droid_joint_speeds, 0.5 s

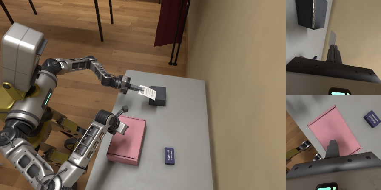R joints 94 40 -80 104 -91 79 6, 483 -88 178, 27 29 -92, 85 -53 8, 0. L joints 46 50 -52 122 2 -59 -24, 564 187 178, 97 -10 -22, 22 0 98, 0. Torso joints 320. Base. Camera 568 -524 977, 1 64 -77, 100 2 3

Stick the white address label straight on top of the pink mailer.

[-0.04, 0.00, -0.01, -0.25, -0.16, -0.09, 0.40, 1.00, 0.02, -0.68, -0.27, 0.09, -0.38, -0.61, -0.05, 1.00, 0.000, 0.000, 0.000, 0.000]
